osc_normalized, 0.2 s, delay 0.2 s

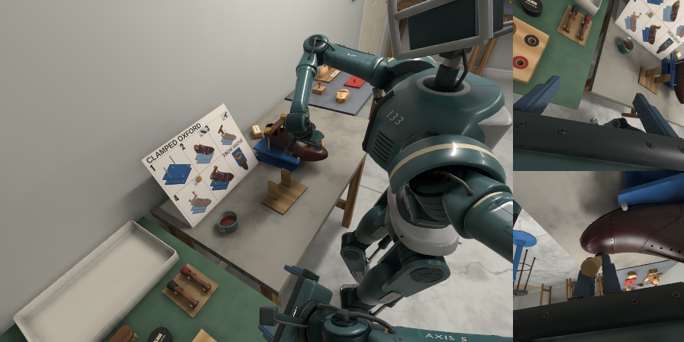R 310 -213 1001, -24 -55 -80, 92 -39 0, 12. L 332 412 1077, 56 -48 -68, -29 -88 38, 110. Base. Camera 272 640 1634, 23 -71 -66, -97 -23 -9

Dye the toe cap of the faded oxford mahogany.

[-0.001, 0.000, -0.003, 0.112, -0.052, -0.001, 1.00, 0.000, 0.000, 0.000, 0.000, 0.000, 0.000, -1.00, 0.000, 0.000, 0.000]
